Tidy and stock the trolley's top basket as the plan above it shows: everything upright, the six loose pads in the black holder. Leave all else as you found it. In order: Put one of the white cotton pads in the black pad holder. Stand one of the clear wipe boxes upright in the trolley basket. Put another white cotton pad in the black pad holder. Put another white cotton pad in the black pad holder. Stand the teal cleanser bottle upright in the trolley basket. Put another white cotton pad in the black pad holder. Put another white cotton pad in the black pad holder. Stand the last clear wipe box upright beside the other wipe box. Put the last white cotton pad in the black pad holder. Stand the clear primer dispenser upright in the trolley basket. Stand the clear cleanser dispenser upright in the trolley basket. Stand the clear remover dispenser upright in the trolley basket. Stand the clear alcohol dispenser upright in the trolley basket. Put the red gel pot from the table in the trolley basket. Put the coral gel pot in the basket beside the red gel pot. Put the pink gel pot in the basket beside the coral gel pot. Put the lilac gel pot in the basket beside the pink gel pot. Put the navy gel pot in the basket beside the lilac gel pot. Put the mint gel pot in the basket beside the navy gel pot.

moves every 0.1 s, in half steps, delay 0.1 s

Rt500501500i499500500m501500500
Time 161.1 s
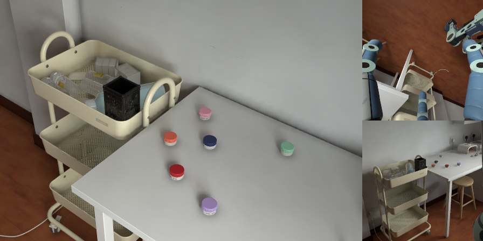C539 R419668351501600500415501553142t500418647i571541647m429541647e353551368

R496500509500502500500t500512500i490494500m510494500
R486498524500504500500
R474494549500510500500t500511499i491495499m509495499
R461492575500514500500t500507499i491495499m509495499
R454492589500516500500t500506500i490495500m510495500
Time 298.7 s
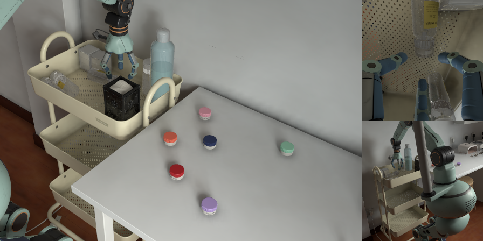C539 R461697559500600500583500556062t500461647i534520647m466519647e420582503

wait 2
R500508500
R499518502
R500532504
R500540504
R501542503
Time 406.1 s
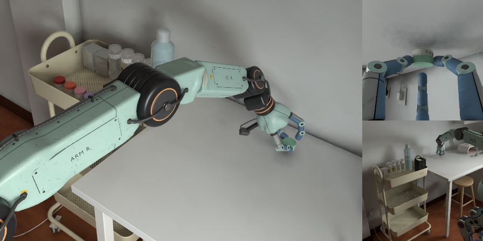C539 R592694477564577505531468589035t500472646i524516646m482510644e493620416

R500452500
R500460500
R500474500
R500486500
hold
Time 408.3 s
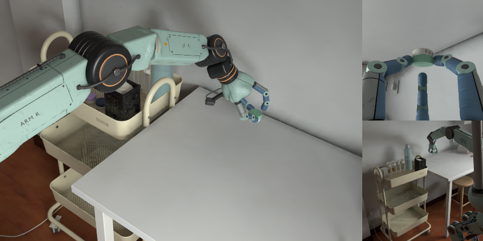C539 R568683495564577505532468589036t500472646i524514646m482510644e468613433

hold
hold
hold
hold
R498496499
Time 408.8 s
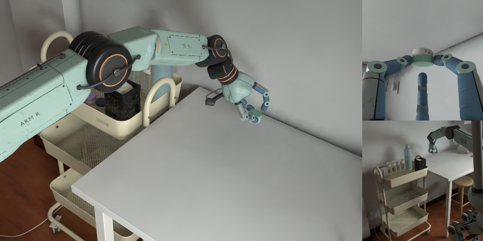C539 R568683494564577505532468589036t500472646i525514647m482510644e467613433

R490484502500502500500
R477468506500504500500
R454450513500506500500
R433440519499508502500
R416442526499508502500
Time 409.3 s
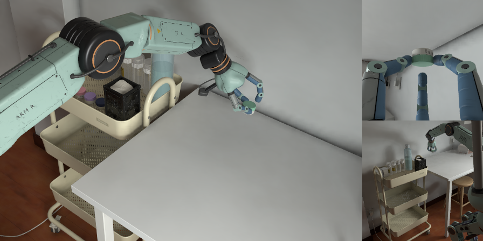C539 R561675496564577503535467588036t500472646i525514647m482510644e464606434

R406448528499508502500
R405456527500508500500
R405464527500508500500
R402468528499510502500
R397470530499510502500
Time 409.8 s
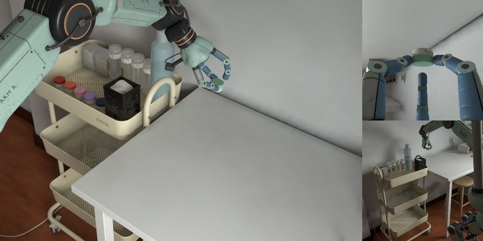C539 R536663504564577498541468585036t500472646i525514647m482510644e450590436

R396474531499510502500
R396476531500508500500
R398482530498508499500
R398484530499508502500
R396490531499510502500
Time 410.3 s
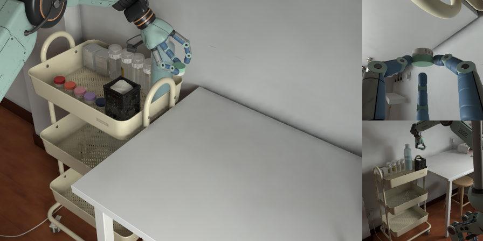C539 R507657512563577493548468582036t500472646i525514647m482510644e436583439

R397494530500510500500
R398500530500508500500
R397504530500508500500
R398514530498508499500
R403528530498508499500
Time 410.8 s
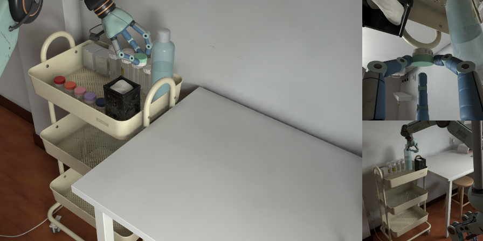C539 R479656520563577488554468577036t500472646i525514647m482510644e424584445

R416546526500508500500
R430558519500508500500
R454554513500506500500
R476542508500504500500
R490524502
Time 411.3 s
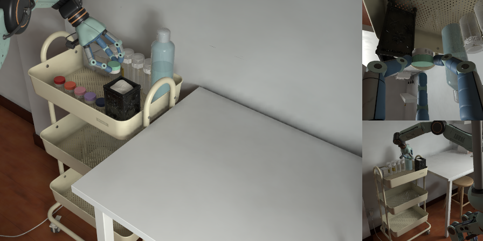C539 R461669526562576483559468574036t500472646i525514647m482510644e415595453

hold
hold
hold
R502500501
hold
R500504500
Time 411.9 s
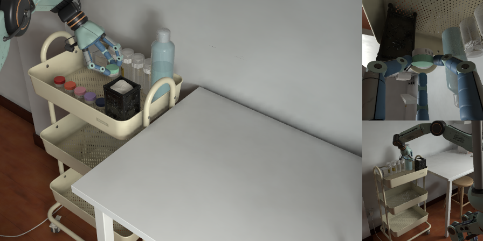C539 R460670526562577483560468574036t500472646i525514647m482510644e415597454

R500514500
R500528500
R500542500
R500550500
R500554500
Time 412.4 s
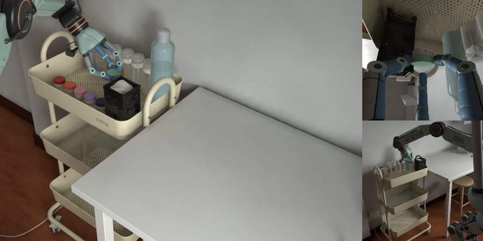C539 R460676526562577483560468574036t500472646i525514647m482510644e415600455

R500556500
R499554502
R500554500
R500554500
R500554500
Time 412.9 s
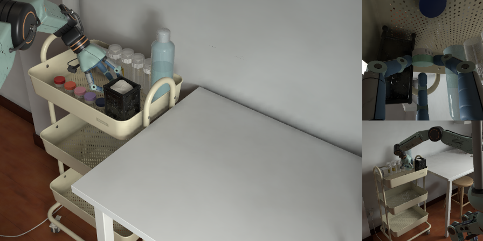C539 R460691526562577483560468574036t500472646i525514647m482510644e415608457

R498554499
R500548500
R500540500
R500530500
R500520500
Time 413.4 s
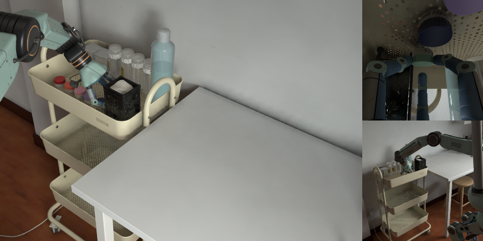C539 R460705526562577483560468574036t500472646i525514647m482510644e415616460

R500512500t500503499i497496499
Rt500501500i499500500
Rt500498500i502501500m498501500
Rt500496500i504502500m496502500
hold
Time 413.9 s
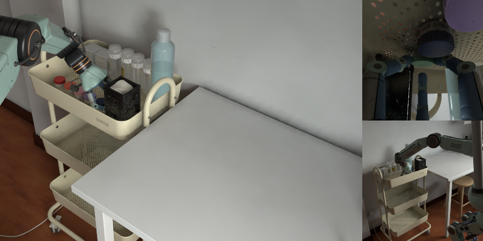C539 R460708526562577483560468574037t500471647i526516647m482510644e415619460

Rt500498500
Ri500500499m495503502
Ri499500500m494504502
hold
Rm496502501
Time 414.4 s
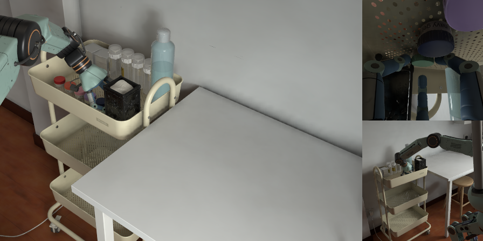C539 R460708526562577483560468574047t500467647i528517646m475514646e415618460

Rm498501501
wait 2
R490490502
R480476504501500503500t500494500i505503500m495503500
R466452510499496511500t500485500i514507500m487508500
R455432514497490521500i513507500m487508500
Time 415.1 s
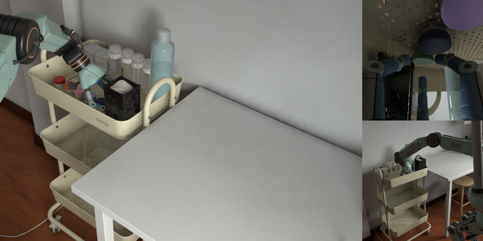C539 R458705527561577484560468574051t500466647i529517647m471516647e414616460

R447410512497486530500
R442402505498482537500
R443400490499480539500
R444402473500480540500t500499500
R451404454500478540500
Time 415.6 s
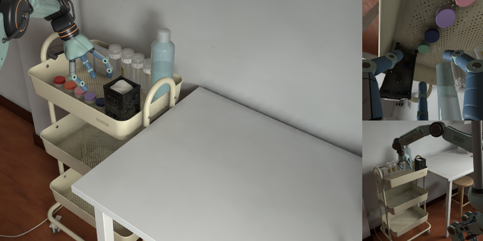C539 R443683528541591490555485582079t500453647i541524647m459524647e413596453

R461412439501478538500
R481424426504480538500
R499438420505480536500
R515458429504484529500
R520480450504490520500
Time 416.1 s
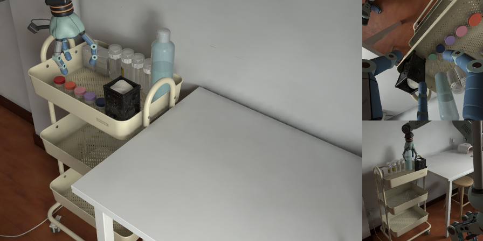C539 R434661512509600498540498592080t500452647i541524647m459524647e418568432

R514494476501494512500
hold
hold
hold
hold
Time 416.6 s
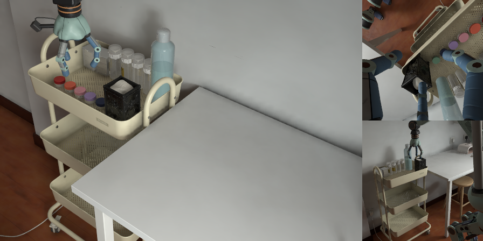C539 R437658505500600500535500594080t500452647i541524647m459524647e420563426

hold
R503500499
hold
hold
hold
hold
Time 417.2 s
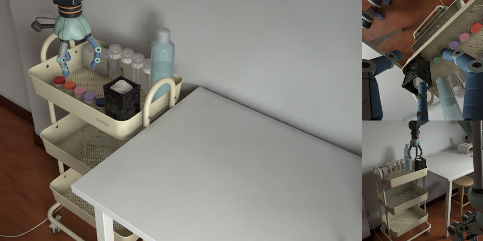C539 R437658505500600500535500594080t500452647i541524647m459524647e421563426

hold
hold
hold
hold
hold
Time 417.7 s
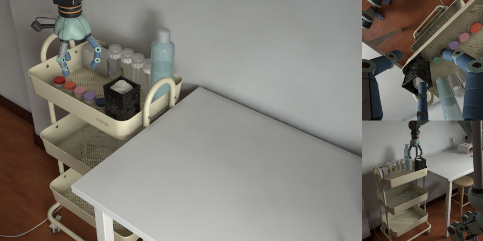C539 R437658505500600500535500594080t500452647i541524647m459524647e421563426

done
